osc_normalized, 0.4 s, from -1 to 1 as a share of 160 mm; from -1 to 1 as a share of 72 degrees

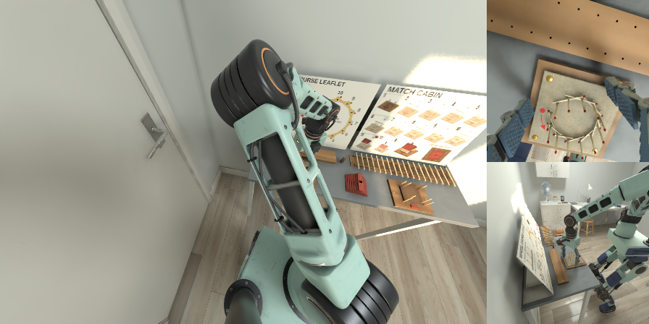R 447 141 42, 0 -1 -100, 72 -69 0, 100. Camera -18 168 650, 48 26 -84, 47 -88 0

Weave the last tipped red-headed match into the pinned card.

[-0.001, -0.001, 0.233, 0.000, 0.000, 0.000, -0.45]
